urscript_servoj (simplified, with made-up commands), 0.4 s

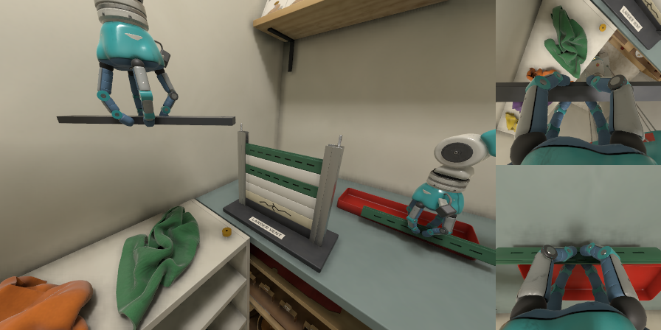R joints 42 79 -69 84 88 -58 23, 411 -531 54, 2 1 -100, 99 -14 2, 11, tips 0 -12 122, 12 0 123, 0 12 123, -12 0 123. L joints 94 37 -70 82 -82 95 1, 495 94 337, 0 -1 -100, 44 -90 1, 36, tips 0 25 122, 25 0 122, 0 -25 122, -24 0 122. Torso joints 511. Base. Head -12 21. Camera 168 -19 364, 91 -19 -36, -20 -98 0
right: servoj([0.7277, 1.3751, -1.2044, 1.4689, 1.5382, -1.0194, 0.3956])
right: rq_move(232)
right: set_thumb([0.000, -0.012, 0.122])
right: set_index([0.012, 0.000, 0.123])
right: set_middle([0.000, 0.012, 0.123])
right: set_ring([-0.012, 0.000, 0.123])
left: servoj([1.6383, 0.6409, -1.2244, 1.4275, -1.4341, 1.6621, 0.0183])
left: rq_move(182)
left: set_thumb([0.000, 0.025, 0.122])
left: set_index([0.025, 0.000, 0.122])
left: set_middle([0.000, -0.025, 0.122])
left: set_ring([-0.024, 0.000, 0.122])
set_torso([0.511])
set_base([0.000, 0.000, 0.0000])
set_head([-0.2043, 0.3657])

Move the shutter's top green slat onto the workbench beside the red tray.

right: servoj([0.6947, 1.3497, -1.2067, 1.4404, 1.5294, -0.9744, 0.3734])
right: rq_move(255)
right: set_thumb([0.000, 0.004, 0.112])
right: set_index([-0.014, 0.000, 0.103])
right: set_middle([0.000, -0.014, 0.103])
right: set_ring([0.015, 0.000, 0.104])
left: servoj([1.6390, 0.6415, -1.2237, 1.4284, -1.4335, 1.6630, 0.0190])
left: rq_move(211)
left: set_thumb([0.000, 0.004, 0.112])
left: set_index([-0.003, 0.002, 0.107])
left: set_middle([-0.002, 0.004, 0.106])
left: set_ring([0.006, 0.002, 0.105])
set_base([0.000, 0.000, -0.0003])
